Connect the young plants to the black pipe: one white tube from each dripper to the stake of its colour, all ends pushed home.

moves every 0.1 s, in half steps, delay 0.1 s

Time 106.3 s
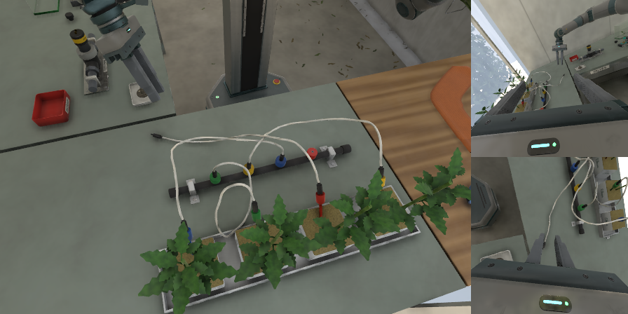C560 R445633368531592475491476403027e375571457 L577582405409519462469531590128e653634483

R466562482523512538500
R471558482521514539500
R476554484521514539500e560486411
R478550485521516539500e567486408
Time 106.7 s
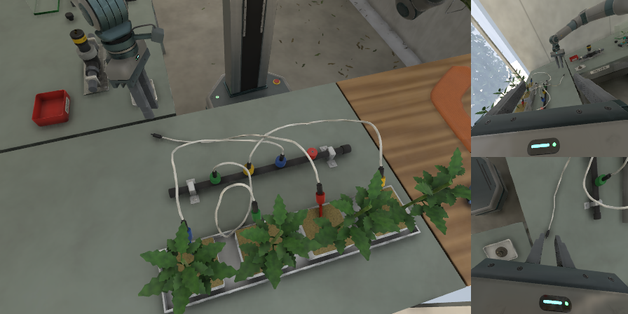C560 R439645364507599487488488401027e382568443 L577582405409519462469531590128e653634483

R484546487523516538500e572486410
R486544488522514536500
R490544491516510526500
R493544494506506515500
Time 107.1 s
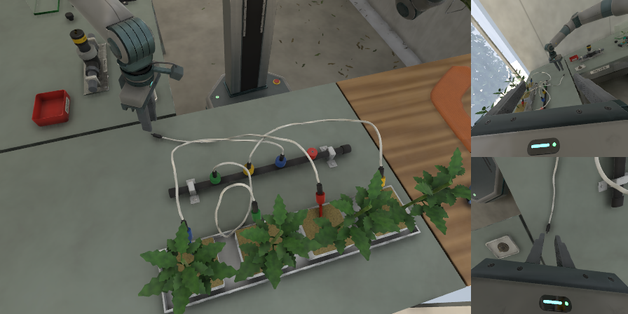C560 R436654362484599502480499402027e394566427 L577582405409519462469531590128e653634483

R495530498
R498514501499500503500
hold
hold
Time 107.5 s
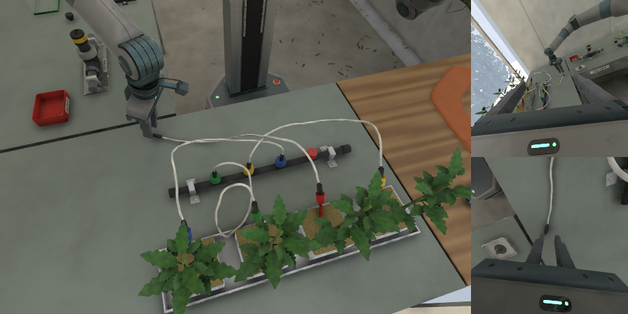C560 R435659361480598504479500402027e398568423 L576582405409519462469531590128e653634483

R503496503500500500500
R502498504
R508508508500504500500
R511520510500508500500
